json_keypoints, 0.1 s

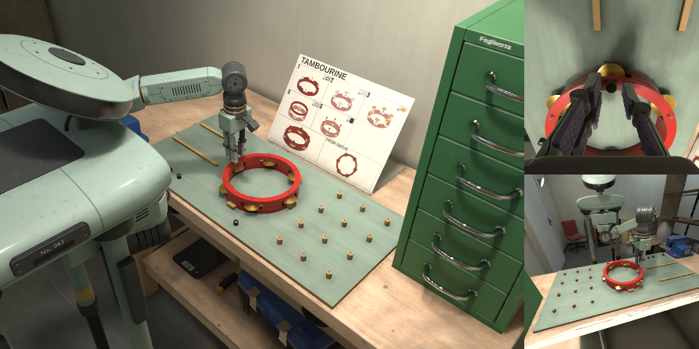R 637 121 88, 1 0 -100, 100 1 1, 26. Base. Camera -160 -754 929, 57 55 -62, 70 -71 1
{"arm": {"points": [635.6, 120.6, 207.6, 613.7, 120.5, 87.4, 659.5, 120.9, 87.8]}, "base": [0.0, 0.0, 0.000]}

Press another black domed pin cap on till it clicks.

{"arm": {"points": [626.2, 141.8, 219.6, 603.9, 141.8, 99.4, 649.8, 142.2, 99.7]}}
